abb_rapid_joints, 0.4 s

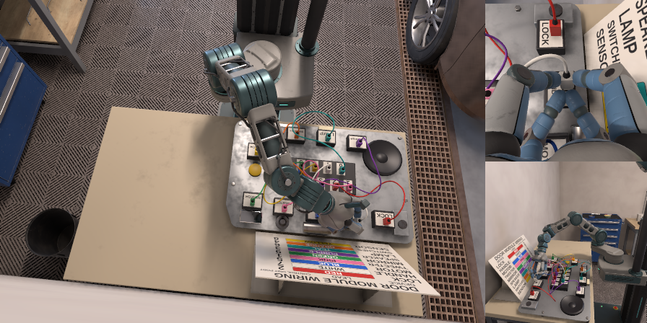R joints 41 -67 47 76 -40 27 101, 582 316 87, 3 66 -75, 70 -55 -46, 12, tips 0 -21 157, 24 0 157, 0 10 152, -11 0 152. Torso joints 593. Base. Camera 830 6 1074, -38 -3 -93, -11 99 1
MoveAbsJ [40.6,-67.4,46.6,76.4,-40.4,26.7,101.5], vmax, fine, tool0;
g_MoveTo 11.6;
Set_thumb [0.0,-21.0,156.9];
Set_index [23.6,0.0,157.5];
Set_middle [0.0,9.6,151.5];
Set_ring [-10.6,0.0,151.7];
Set_torso [593.1];
Set_base [0.0,0.0,0.0];

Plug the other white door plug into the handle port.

MoveAbsJ [40.8,-67.8,47.8,77.2,-39.4,25.0,100.3], vmax, fine, tool0;
g_MoveTo 0.0;
Set_thumb [0.0,-6.7,149.9];
Set_index [1.4,0.0,146.4];
Set_middle [0.0,2.6,147.5];
Set_ring [-3.5,0.0,147.6];
Set_base [0.0,0.1,0.0];
